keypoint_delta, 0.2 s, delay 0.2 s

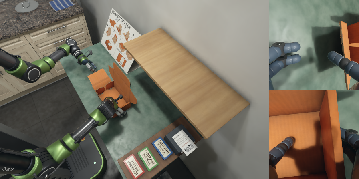R -85 903 422, 39 90 20, 55 -6 -83, 79, tips 0 -49 145, 12 48 147, -12 48 147. L -278 878 710, 60 76 -23, 30 -49 -82, 46, tips 0 32 129, 12 -32 131, -12 -31 131. Base. Camera 925, 1 85 53, 100 -1 0

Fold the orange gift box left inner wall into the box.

R499508502499504497504498489t500495500i500500500m500500500 L531465454496508509497500503t500500500i500500500m500499500 B500500500
